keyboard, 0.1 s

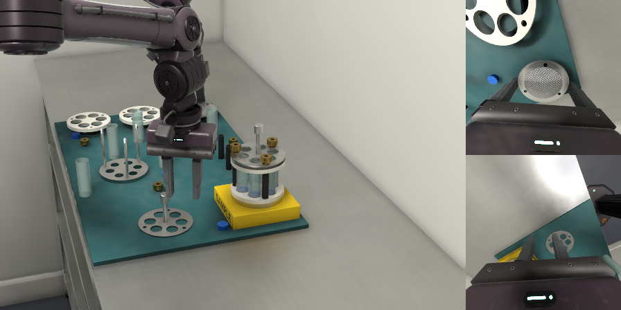R -85 617 1115, 0 100 -1, -99 0 15, 36. L -94 711 1720, 12 99 -3, 20 0 98, 103. Base. Camera 748, 0 44 90, 100 0 0

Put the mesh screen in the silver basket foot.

L> r8 x9
